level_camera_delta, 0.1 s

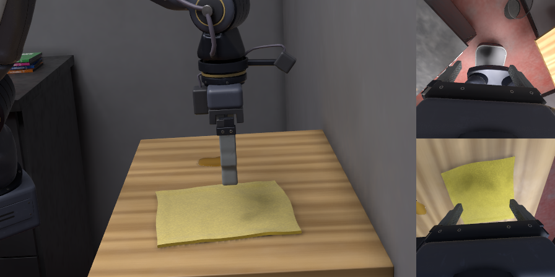R 10 316 921, 0 100 0, -2 0 -100, 110. L -402 91 1526, 0 100 0, 69 0 -72, 110. Camera 1221, -2 29 96, 100 6 0

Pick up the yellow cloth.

R497509501 L500500500500500500500
